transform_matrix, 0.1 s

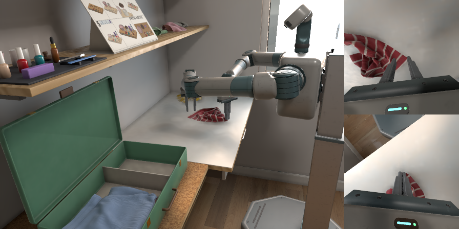R 472 -148 38, 0 0 -100, 50 87 0, 2. L 714 -99 78, 12 -19 -97, 82 57 -2, 39. Base. Camera -111 1386 738, 51 -77 -38, -85 -53 -7
right matrix: -0.868 0.497 -0.001 0.472 0.497 0.868 -0.004 -0.148 -0.001 -0.004 -1.000 0.038; gripper: 0.002
left matrix: -0.561 0.820 0.118 0.714 0.796 0.573 -0.195 -0.099 -0.227 -0.015 -0.974 0.078; gripper: 0.039
base: 0.000 0.000 0.000

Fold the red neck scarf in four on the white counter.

right matrix: -0.868 0.496 -0.001 0.472 0.496 0.868 -0.005 -0.148 -0.002 -0.004 -1.000 0.038; gripper: 0.000
left matrix: -0.533 0.836 0.131 0.723 0.810 0.549 -0.206 -0.110 -0.244 -0.004 -0.970 0.075
